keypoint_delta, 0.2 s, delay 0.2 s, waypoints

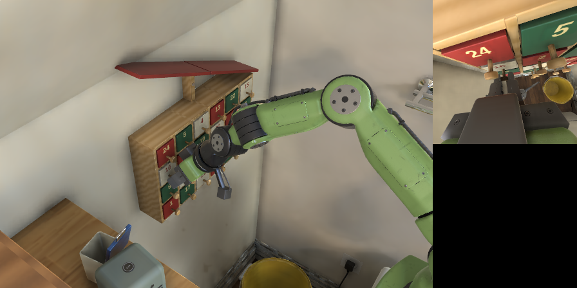R -95 766 777, -56 78 27, 59 14 80, 15. Camera 1846, 0 64 77, 100 0 0

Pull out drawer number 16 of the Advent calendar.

R542500470508502511491498488
